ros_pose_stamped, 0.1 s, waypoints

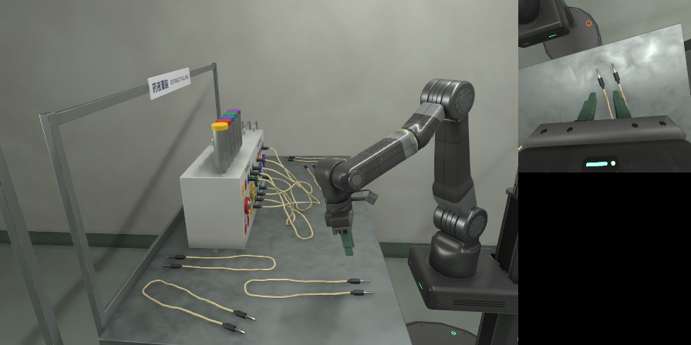R 435 230 128, -23 3 -97, 17 99 -1, 30. Base. Camera 547 1106 686, 14 -92 -36, -99 -13 -5
pose: {position: {x: 0.4348, y: 0.2303, z: 0.1275}, orientation: {x: -0.086, y: -0.989, z: -0.006, w: 0.118}}
gripper: {position: 0.0302}
base: {forward: 0.0000, left: 0.0000, turn_left: 0.000}

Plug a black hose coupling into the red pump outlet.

pose: {position: {x: 0.4148, y: 0.2659, z: 0.0921}, orientation: {x: 0.034, y: -0.994, z: 0.006, w: 0.107}}
base: {forward: -0.0002, left: 0.0000, turn_left: 0.000}
